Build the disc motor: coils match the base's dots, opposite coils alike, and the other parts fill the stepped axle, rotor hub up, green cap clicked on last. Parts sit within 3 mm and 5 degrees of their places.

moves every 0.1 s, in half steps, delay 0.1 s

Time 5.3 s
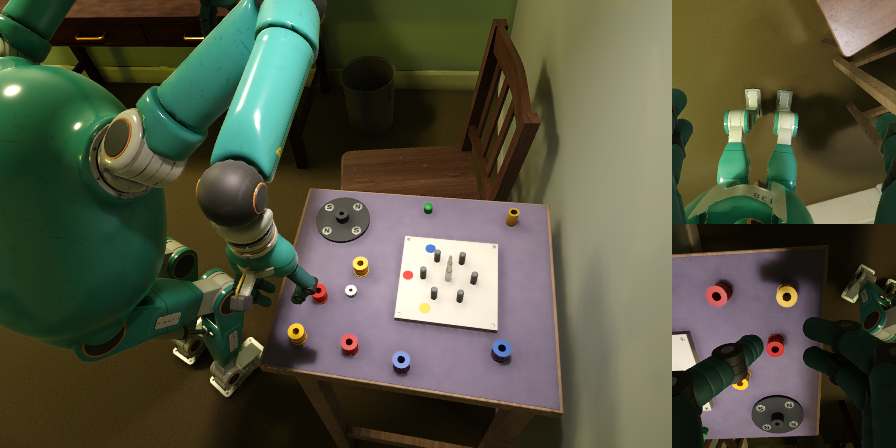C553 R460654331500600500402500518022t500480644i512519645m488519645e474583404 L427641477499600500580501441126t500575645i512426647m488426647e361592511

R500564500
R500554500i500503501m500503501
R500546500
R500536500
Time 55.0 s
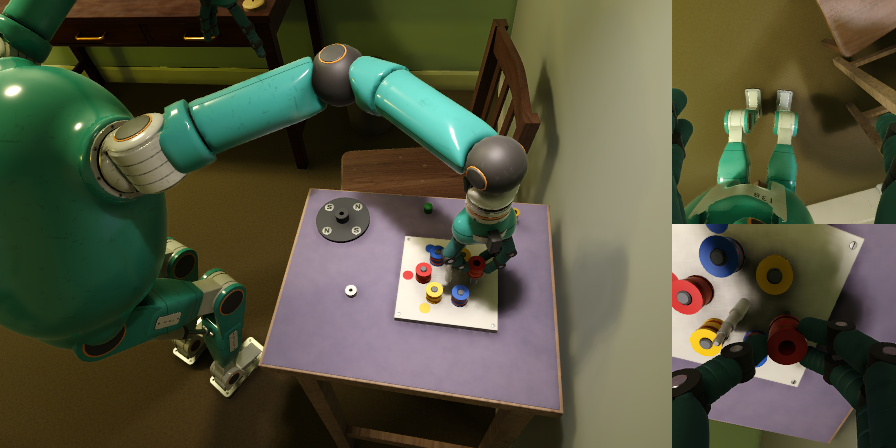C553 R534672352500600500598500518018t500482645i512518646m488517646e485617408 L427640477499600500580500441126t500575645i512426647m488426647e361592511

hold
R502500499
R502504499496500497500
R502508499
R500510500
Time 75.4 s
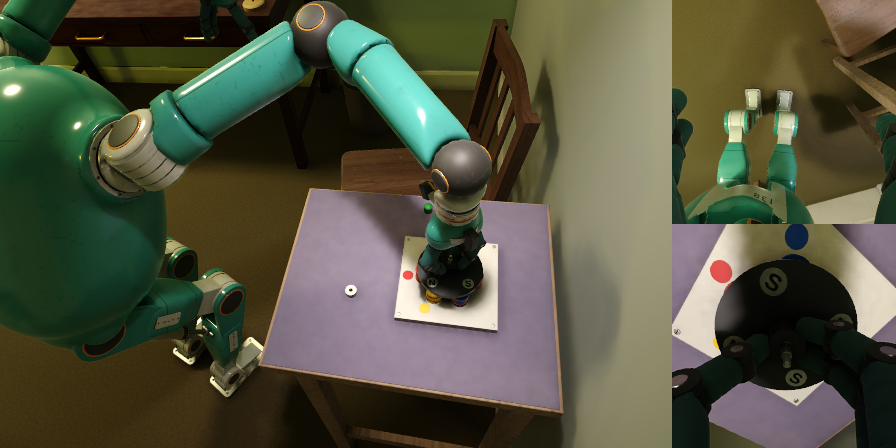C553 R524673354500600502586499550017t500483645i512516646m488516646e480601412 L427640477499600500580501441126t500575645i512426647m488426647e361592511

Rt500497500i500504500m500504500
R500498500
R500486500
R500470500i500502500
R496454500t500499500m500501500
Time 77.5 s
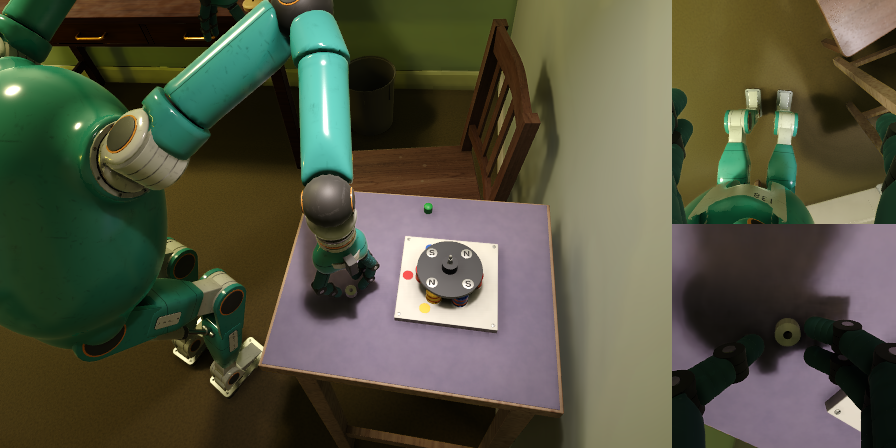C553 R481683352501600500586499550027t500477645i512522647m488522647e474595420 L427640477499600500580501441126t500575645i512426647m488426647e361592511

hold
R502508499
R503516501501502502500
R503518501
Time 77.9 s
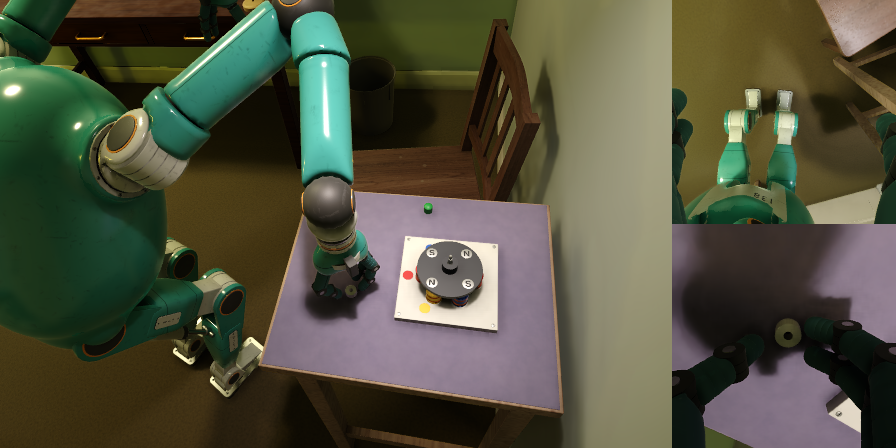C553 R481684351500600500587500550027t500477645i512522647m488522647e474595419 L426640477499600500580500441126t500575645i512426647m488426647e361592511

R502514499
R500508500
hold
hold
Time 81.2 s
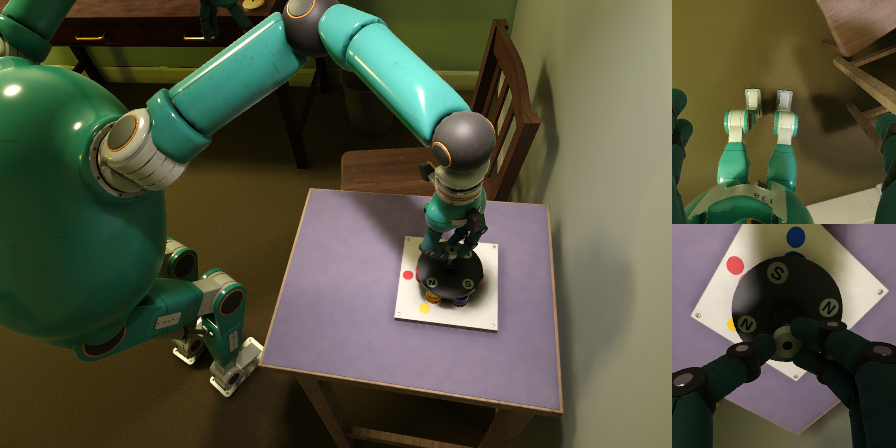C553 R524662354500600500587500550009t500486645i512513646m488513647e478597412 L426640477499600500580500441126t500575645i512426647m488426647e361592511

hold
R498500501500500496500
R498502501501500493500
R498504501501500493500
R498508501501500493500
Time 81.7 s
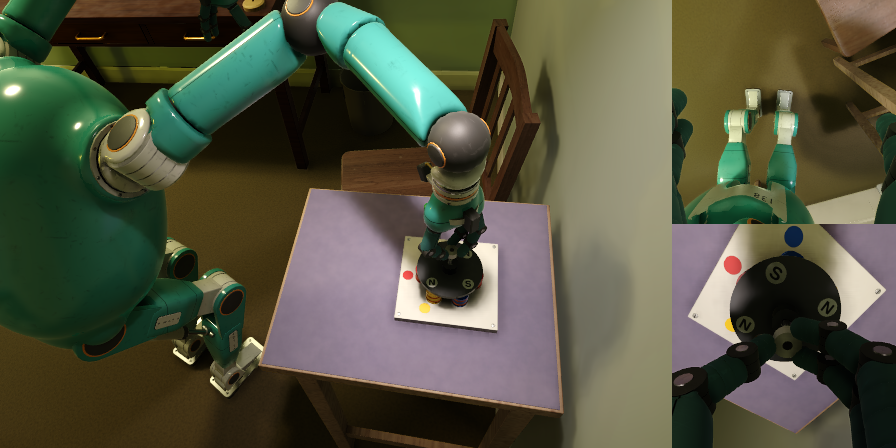C553 R524662354502600500587498550009t500486645i512513646m488513647e478596413 L427640477499600500580501441126t500575645i512426647m488426647e361592511

R498516501
R501520502501500497500
hold
R499504498
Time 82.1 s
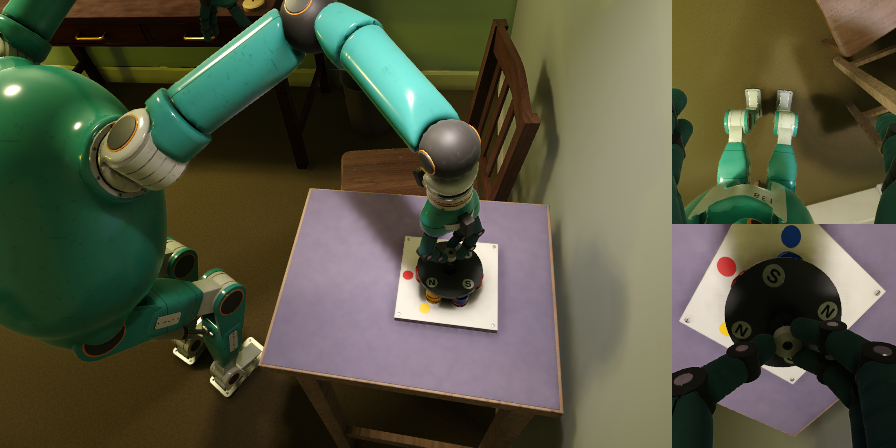C553 R524665354507600501586494550009t500486645i512513646m488513647e478596414 L427640477499600500580501441126t500575645i512426647m488426647e361592511

hold
hold
hold
R500502500498500501500
R502504499
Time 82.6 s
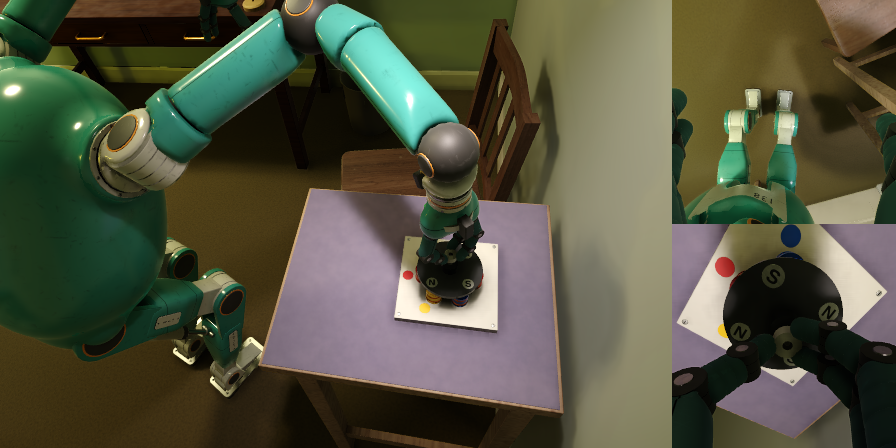C553 R524666354507600501586494550009t500486645i512513646m488513647e478597414 L427640477499600500580501441126t500575645i512426647m488426647e361592511

R502508499
R500510500
R500510500
R500508500
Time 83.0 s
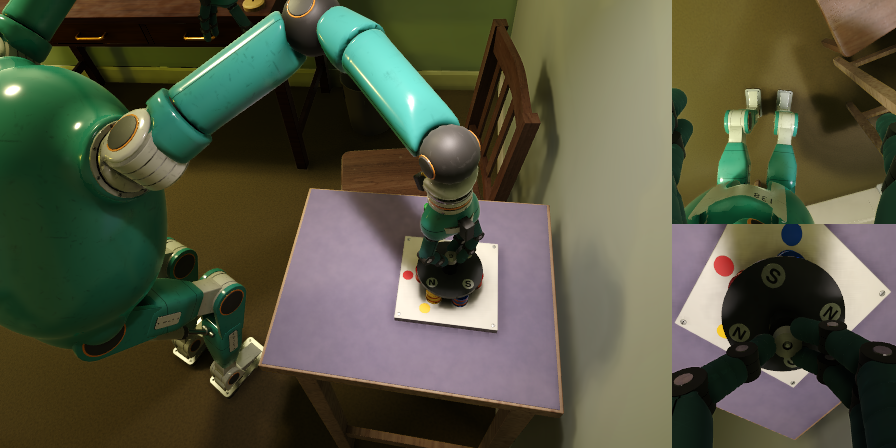C553 R524667354506600500586495550009t500486645i512513646m488513647e478598414 L427640477499600500580501441126t500575645i512426647m488426647e361592511

R500508500
R500508500
R500506500
hold
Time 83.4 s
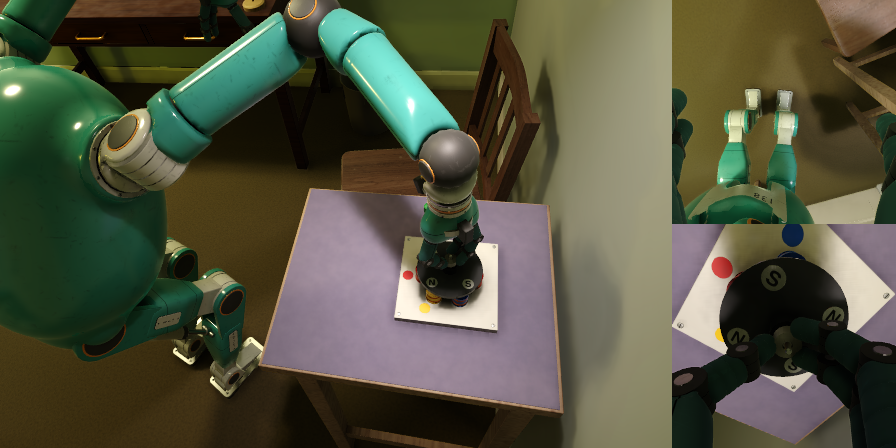C553 R524669354506600500586494550009t500486645i512513646m488513647e478598414 L427640477499600500580501441126t500575645i512426647m488426647e361592511

hold
hold
Rt500505498i500496498m500495498
R500502500t500501500i500499500m500499500
Rt500498500i500502500m500502500
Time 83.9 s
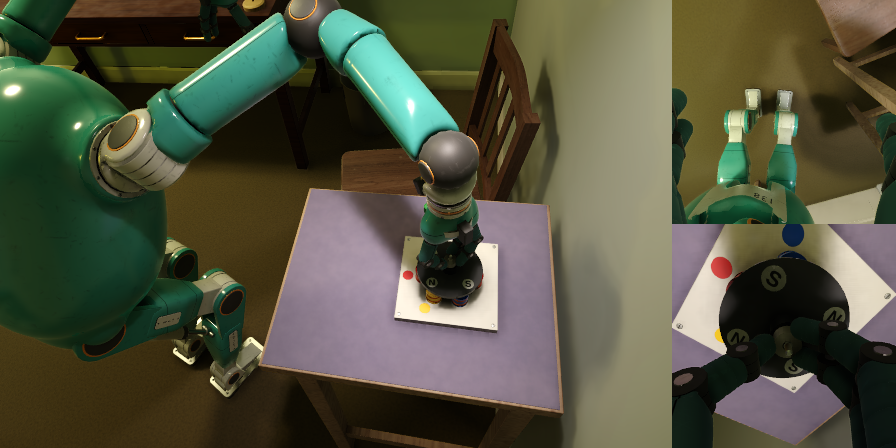C553 R524669354506600500586494550009t500486645i512513646m488513647e478598414 L427640477499600500580501441126t500575645i512426647m488426647e361592511

Rt500497500i500503500m500503500
Rt500496500i500504500m500504500
R500500500m500504500
R500490500i500503500m500504500
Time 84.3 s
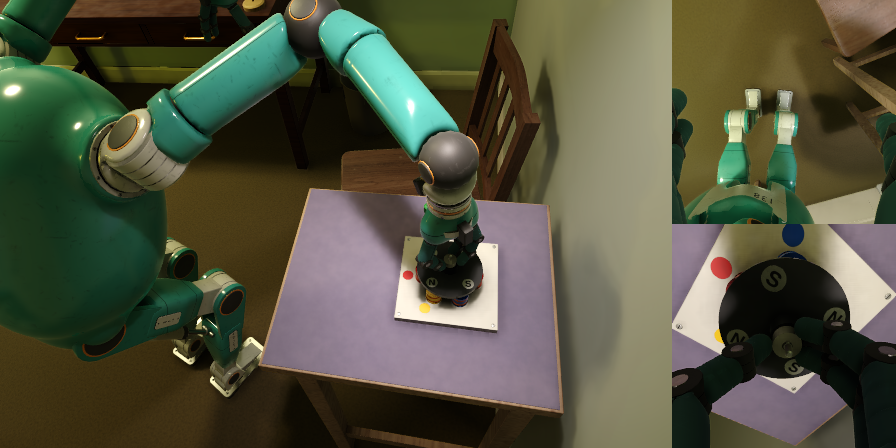C553 R524670354506600500586494550015t500483645i512515646m488515647e478598414 L427640477499600500580501441126t500575645i512426647m488426647e361592511

R501480502
R499476516t500499500m500501500
R497478535499500503500
R494486565500500504500
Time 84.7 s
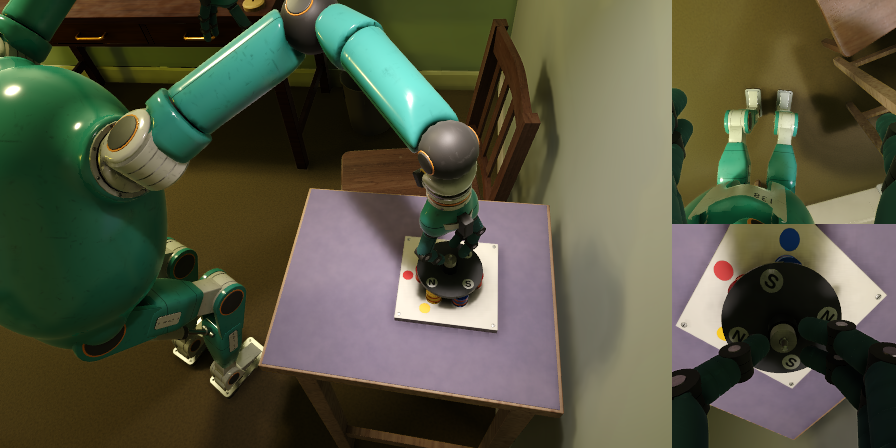C553 R524666356506600500586495550020t500481645i512518646m488519647e477597415 L427640477499600500580501441126t500575645i512426647m488426647e361592511

R492494590500500504500
R490500605500500504500
R489506607500500504500e457506567
R489522603501500506500e460510559
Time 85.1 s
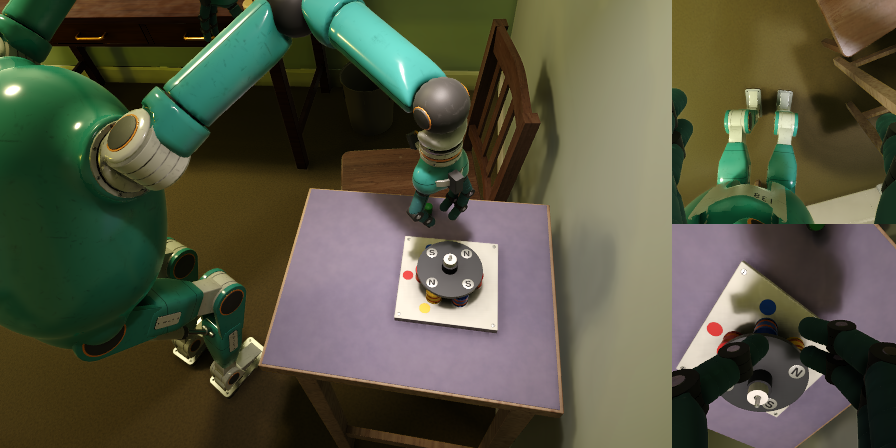C553 R522665376503600499587498550021t500481645i512518646m488519647e470598428 L427640477499600500580501441126t500575645i512426647m488426647e361592511

R490540596
R493558568
R497564539501500502500
R499552516
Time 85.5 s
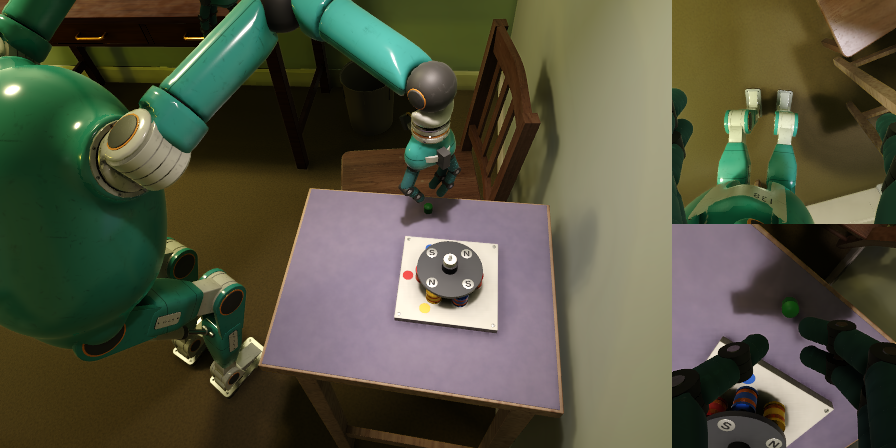C553 R520672392501600499587499550021t500481645i512518646m488519647e463602440 L426640477499600500580501441126t500575645i512426647m488426647e361592511

R500536504
hold
R500504500
hold
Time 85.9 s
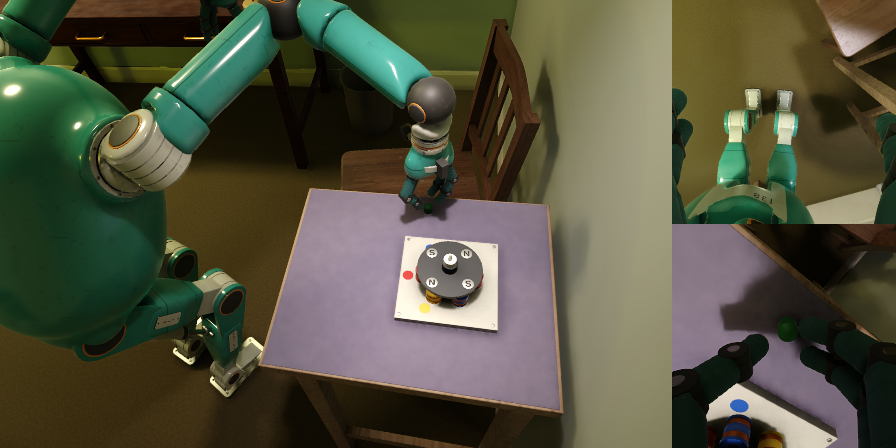C553 R520681394500600500587500550021t500480645i512518646m488519647e463607441 L426640477499600500580501441126t500575645i512426647m488426647e361592511

hold
R499512498
R499524498
R500528500
R500524500
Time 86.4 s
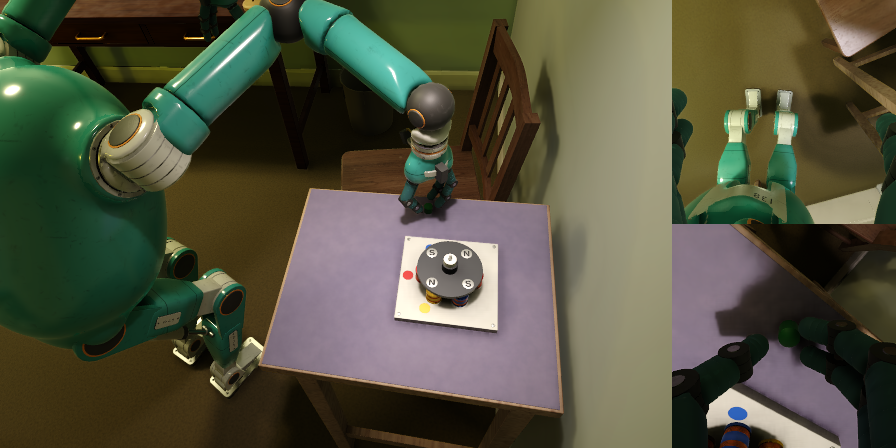C553 R519684394500600500587500550021t500480645i512518646m488519647e464608441 L427640477499600500580501441126t500575645i512426647m488426647e361592511

R500514500
hold
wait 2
R501500502t500505500i500495500m500494500
R501502502
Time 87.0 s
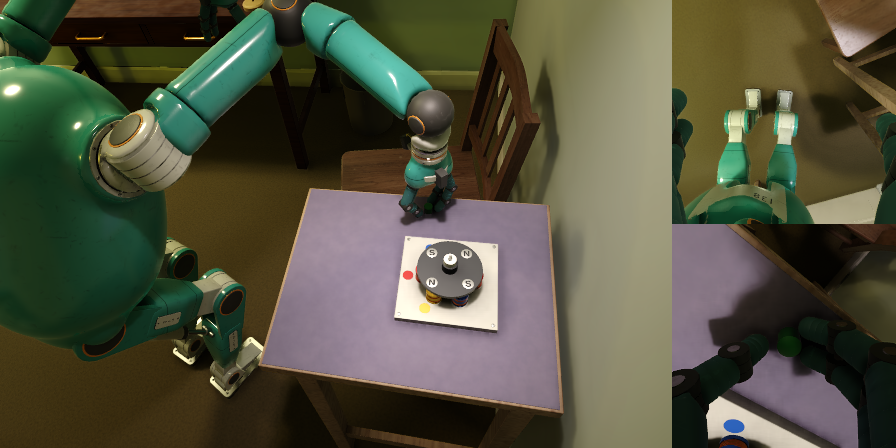C553 R520687394500600500587500550021t500480645i512518646m488519647e464610441 L427640477499600500580501441126t500575645i512426647m488426647e361592511

hold
Rt500505500i500495500m500494499
Rt500505500i500495500m500494499
Rt500500501m500497500
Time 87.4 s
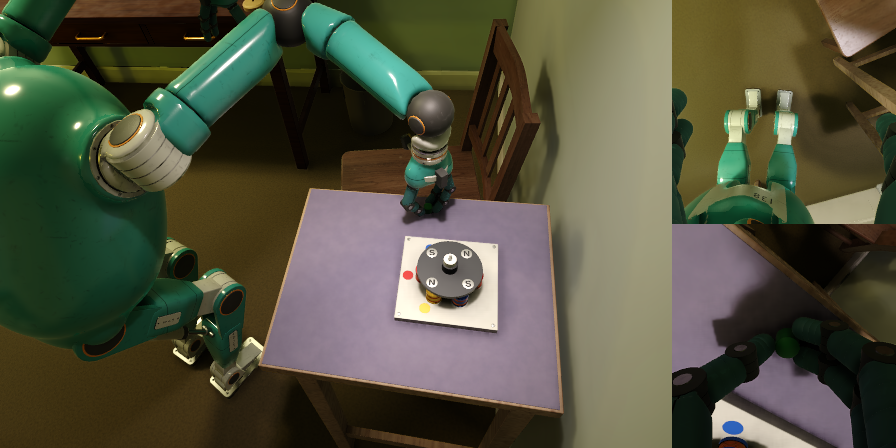C553 R520687394500600500587500550011t500485645i512514646m488514647e464610441 L427640477499600500580501441126t500575645i512426647m488426647e361592511

Rt500501500i500499500m500499500
Rt500505497i500497498m500496498
Rt500510495i500495497m500493496
Rt500512495i500493497m500491496
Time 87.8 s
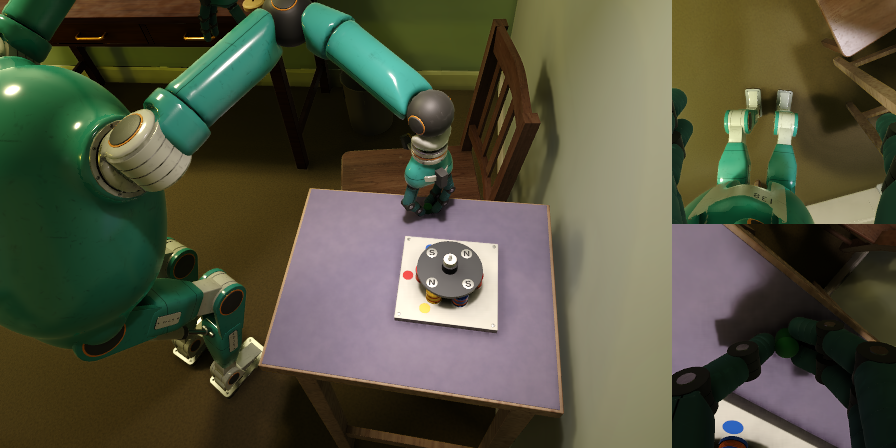C553 R520687394500600500587500550008t500486646i512511647m488512647e464610441 L427640477499600500580501441126t500575645i512426647m488426647e361592511

hold
R500492496t500510496
R501480488t500509496i500493497
R503460465
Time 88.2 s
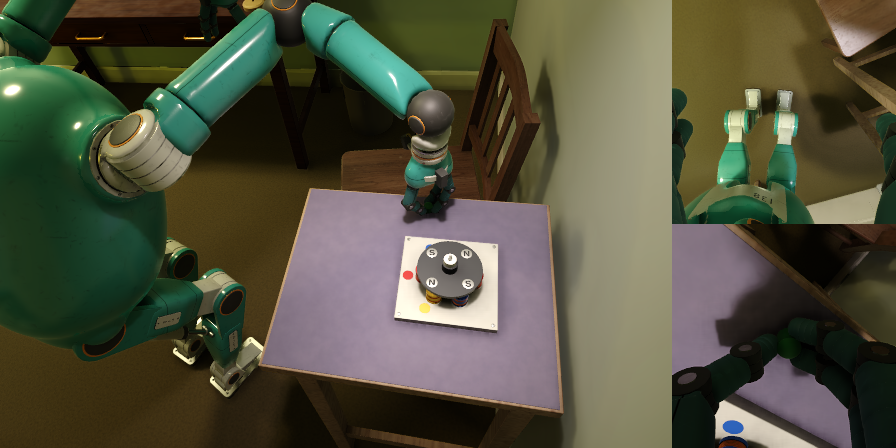C553 R520686394500600500587500550005t500489645i512511646m488511646e464610441 L427640477499600500580501441126t500575645i512426647m488426647e361592511

R507442441e522466463
R510428420e529456446
R510424406501500502500e533458435
R510430400e534462428
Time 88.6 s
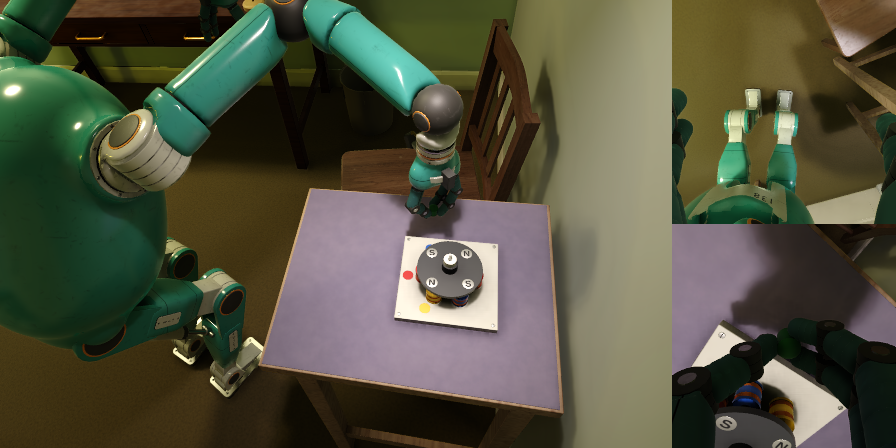C553 R521677385500600500587500550005t500488645i512511646m488511646e468603434 L427641477499600500580500441126t500575645i512426647m488426647e361592511

R510442400e532474429
R509462407e532486429
R508482421
R505496446
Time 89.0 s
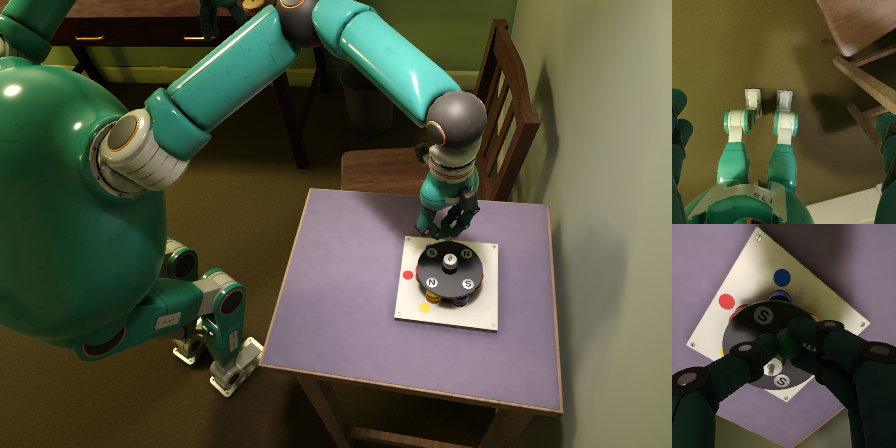C553 R523662362499600500587500550005t500488645i512511646m488511646e476597418 L426640477499600500580500441126t500575645i512426647m488426647e361592511

R501502471
R501504488
hold
hold
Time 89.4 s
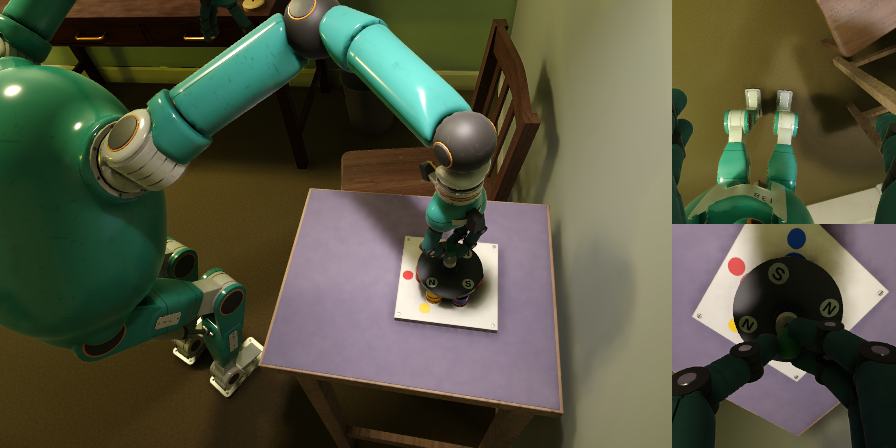C553 R524662354499600500587500550005t500488645i512511646m488511646e479597412 L427640477499600500580500441126t500575645i512426647m488426647e361592511

R501502502
hold
hold
hold
R498500501498500496500
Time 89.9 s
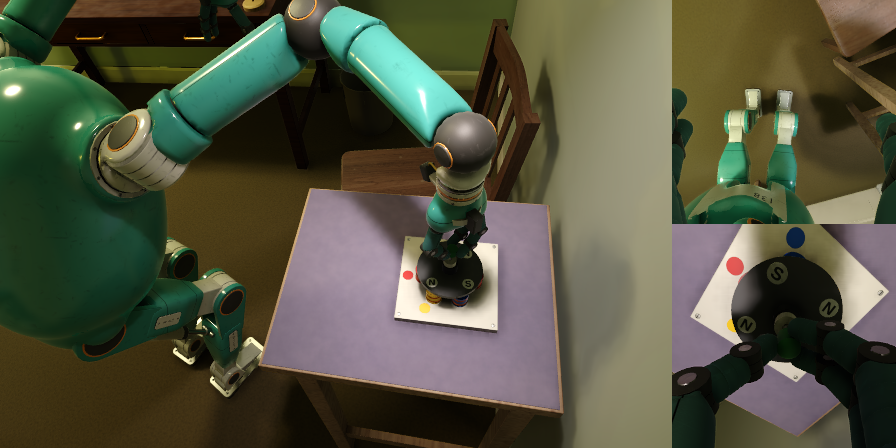C553 R524662354500600500587500550005t500488645i512511646m488511646e479598412 L427640477499600500580501441126t500575645i512426647m488426647e361592511

R497500499497500493500
R498504501495500494500
R500508500495500494500
R500510500
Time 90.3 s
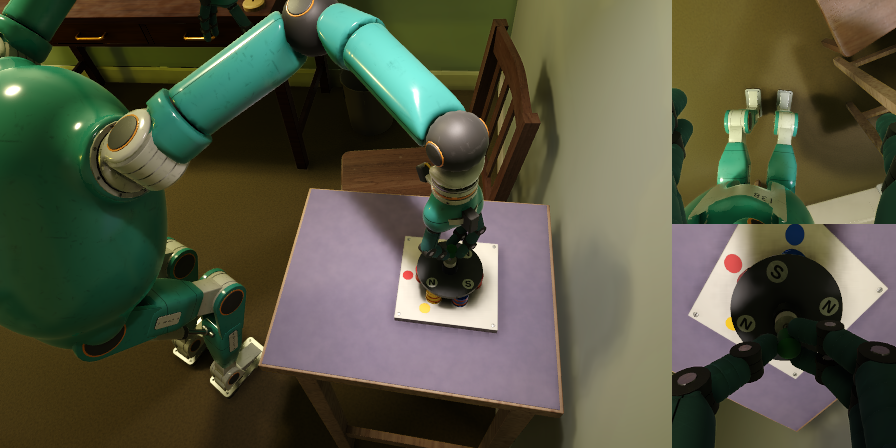C553 R524663354503600498587498550005t500488645i512511646m488511646e478598414 L426640477499600500580501441126t500575645i512426647m488426647e361592511

R500510500499500498500
R500510500
R500510500
R500510500
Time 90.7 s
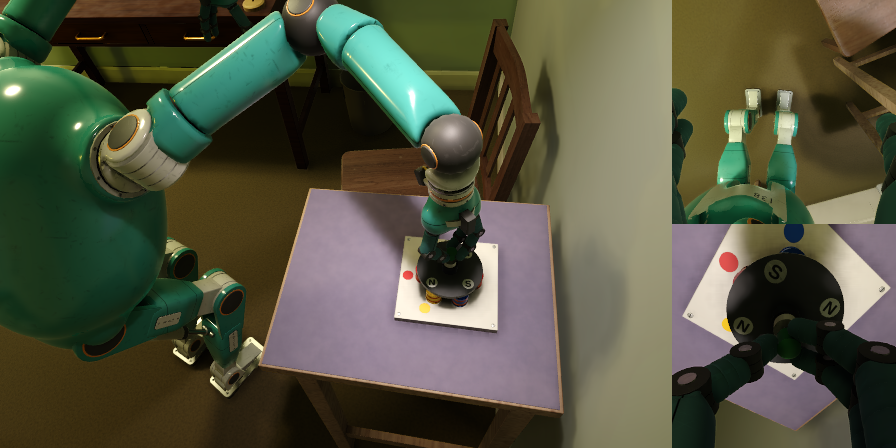C553 R524665354505600497586497550005t500488645i512511646m488511646e478598416 L426640477499600500580501441126t500575645i512426647m488426647e361592511

R500508500
R500508500
R500508500
hold
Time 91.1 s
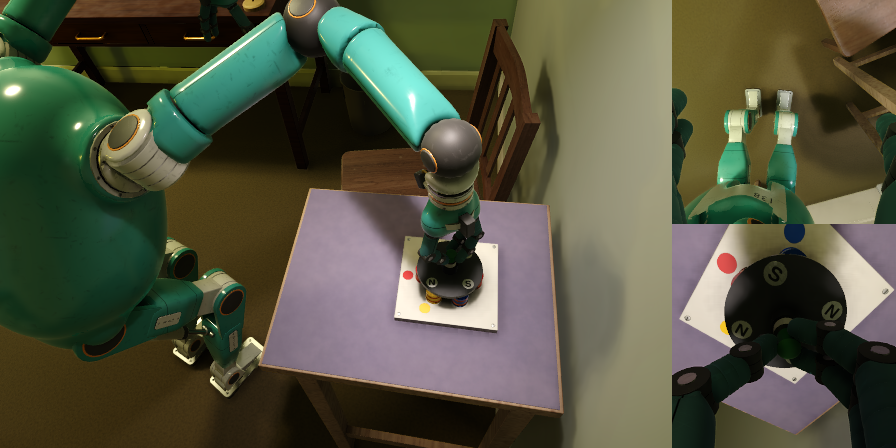C553 R524666354505600497586497550005t500489645i512511646m488511646e478599416 L426640477499600500580500441126t500575645i512426647m488426647e361592511

hold
R502500499
hold
R500502500
R500502500
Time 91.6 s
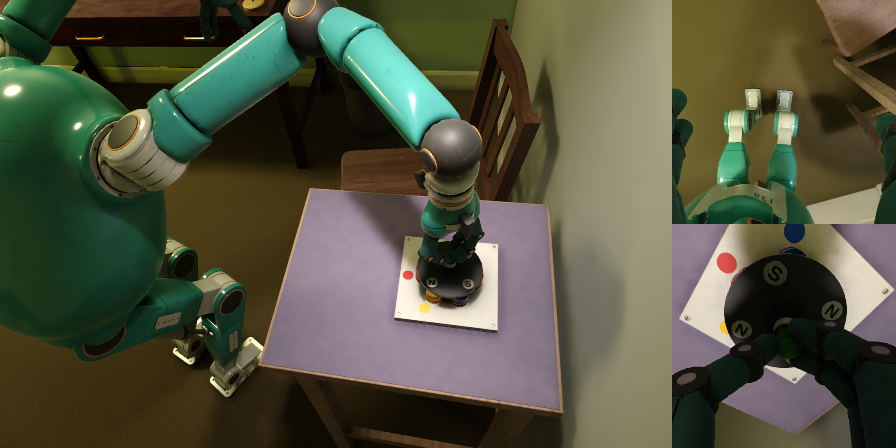C553 R524666354505600497586497550005t500489645i512511646m488511646e478599416 L426640477499600500580500441126t500575645i512426647m488426647e361592511

R500500500
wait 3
Ri500495498
R500504500t500504498i500497499m500496498
R500506500t500499500i500501500m500501500
Rt500498500i500501500m500502500
Rt500497500i500503500m500503500
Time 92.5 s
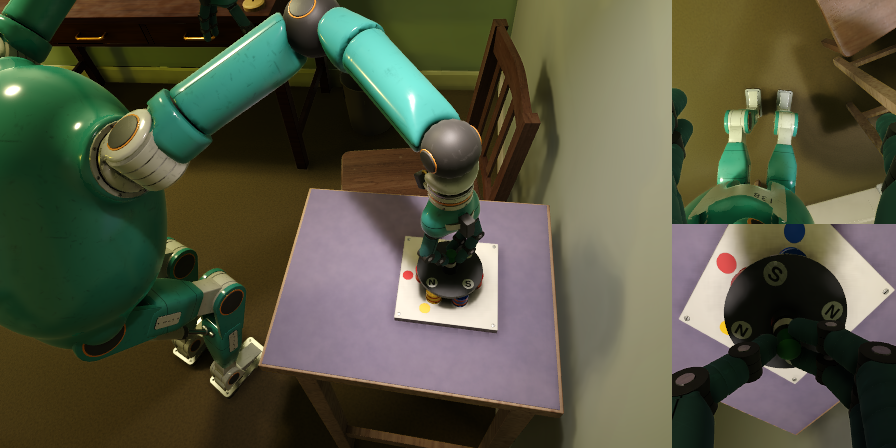C553 R524667354505600497586497550007t500487645i512511646m488512646e478599416 L426640477499600500580500441126t500575645i512426647m488426647e361592511

Rt500496500i500504500m500504500
R500500500
R500486500
R497472499t500498500i500502500m500502500
